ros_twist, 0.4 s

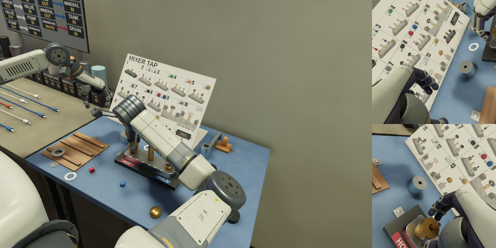R 538 74 80, 0 -1 -100, 91 41 -1, 40, tips 14 19 125, 24 75 125, 7 74 126, -10 43 57, -22 41 52. L 595 299 142, 0 0 -100, -76 64 0, 51, tips 15 -14 124, 24 -80 126, 6 -80 125, -10 -40 66, -22 -39 59. Base. Camera 38 -308 576, 79 31 -53, 43 -89 12

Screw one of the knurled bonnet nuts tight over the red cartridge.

right_twist: {linear: {x: 0.029, y: 0.078, z: 0.001}, angular: {x: 0.00, y: 0.01, z: 0.26}}
right_gripper: {position: 0.049}
right_thumb: {thumb_x: 0.002, thumb_y: 0.005, thumb_z: 0.000}
right_index: {index_x: 0.000, index_y: 0.000, index_z: 0.000}
right_middle: {middle_x: 0.000, middle_y: 0.000, middle_z: 0.000}
right_ring: {ring_x: 0.000, ring_y: -0.009, ring_z: 0.014}
right_little: {little_x: 0.003, little_y: -0.004, little_z: 0.010}
left_twist: {linear: {x: 0.000, y: 0.000, z: 0.000}, angular: {x: 0.00, y: 0.00, z: 0.00}}
left_gripper: {position: 0.052}
left_thumb: {thumb_x: 0.000, thumb_y: 0.000, thumb_z: 0.000}
left_index: {index_x: 0.000, index_y: 0.000, index_z: 0.000}
left_middle: {middle_x: 0.000, middle_y: 0.000, middle_z: 0.000}
left_ring: {ring_x: 0.000, ring_y: 0.000, ring_z: 0.000}
left_little: {little_x: 0.000, little_y: 0.000, little_z: 0.000}
cmd_vel: {linear: {x: 0.000, y: 0.000}, angular: {z: 0.000}}
